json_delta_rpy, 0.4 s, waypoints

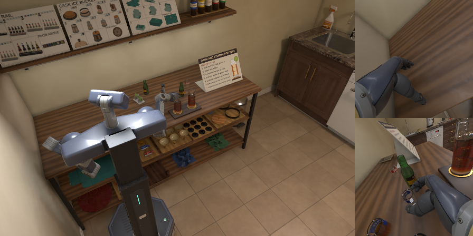R 592 -646 38, 73 -33 -59, -41 -91 0, 48, tips 15 15 124, 24 78 126, 6 78 125, -10 40 66, -21 40 59. L 379 311 63, 0 -4 -100, -100 4 -1, 96, tips 15 12 123, 21 -106 124, 4 -106 125, -13 -107 122, -28 -104 102. Base. Camera -966 129 1328, 66 -34 -67, -48 -88 -3

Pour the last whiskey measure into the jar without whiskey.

{"right": {"position": {"x": -29.7, "y": 21.3, "z": 34.1}, "rotation": {"roll": 0.6, "pitch": 1.9, "yaw": 2.5}, "thumb": {"thumb_x": 0.1, "thumb_y": 0.1, "thumb_z": 0.0}, "index": {"index_x": -0.1, "index_y": 0.8, "index_z": 0.0}, "middle": {"middle_x": -0.1, "middle_y": -0.7, "middle_z": -0.1}, "ring": {"ring_x": 0.0, "ring_y": -0.3, "ring_z": 0.0}, "little": {"little_x": -0.1, "little_y": -1.0, "little_z": 0.9}}, "left": {"position": {"x": -0.5, "y": 0.3, "z": 0.1}}, "base": {"forward": 0.0, "left": 0.2, "turn_left": 0.0}}
